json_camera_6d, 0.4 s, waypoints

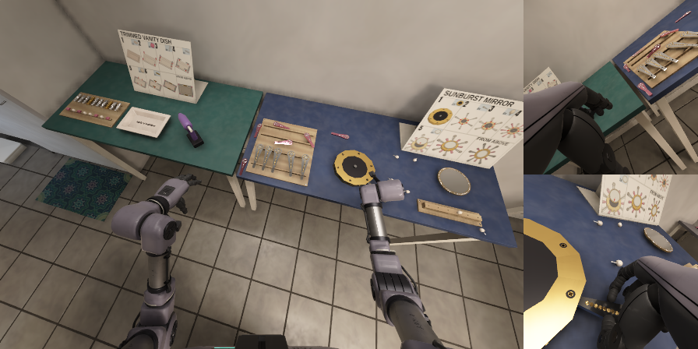R 538 74 825, -6 33 94, 93 -32 17, 10, tips 16 29 108, 22 62 110, 5 45 63, -12 43 56, -28 40 51. L -260 78 639, 4 28 96, -26 93 -27, 96, tips 15 12 123, 26 -105 124, 5 -106 125, -16 -106 122, -40 -102 103. Base. Head 0 66. Camera 786, 0 -41 -91
{"right": {"position": [0.538, 0.074, 0.825], "rotation": [-0.359, -0.888, 0.286, 0.931, -0.321, 0.171], "gripper": 0.010, "thumb": [0.016, 0.029, 0.108], "index": [0.022, 0.062, 0.110], "middle": [0.005, 0.045, 0.063], "ring": [-0.012, 0.043, 0.056], "little": [-0.028, 0.040, 0.051]}, "left": {"position": [-0.260, 0.078, 0.639], "rotation": [0.965, 0.238, -0.107, -0.258, 0.929, -0.265], "gripper": 0.096, "thumb": [0.015, 0.012, 0.123], "index": [0.026, -0.105, 0.124], "middle": [0.005, -0.106, 0.125], "ring": [-0.016, -0.106, 0.122], "little": [-0.040, -0.102, 0.103]}, "base": [0.000, 0.000, 0.000], "head": [0.001, 1.150]}

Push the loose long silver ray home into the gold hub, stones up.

{"right": {"position": [0.537, 0.074, 0.825], "rotation": [-0.359, -0.889, 0.284, 0.931, -0.319, 0.179], "gripper": 0.011, "thumb": [0.016, 0.027, 0.108], "index": [0.022, 0.063, 0.110], "middle": [0.005, 0.045, 0.063], "ring": [-0.012, 0.042, 0.056], "little": [-0.027, 0.040, 0.051]}, "left": {"position": [-0.260, 0.078, 0.639], "rotation": [0.965, 0.237, -0.107, -0.258, 0.929, -0.265], "gripper": 0.096, "thumb": [0.015, 0.012, 0.123], "index": [0.026, -0.105, 0.124], "middle": [0.005, -0.106, 0.125], "ring": [-0.016, -0.106, 0.122], "little": [-0.040, -0.102, 0.103]}, "base": [0.000, 0.000, 0.000], "head": [0.001, 1.150]}
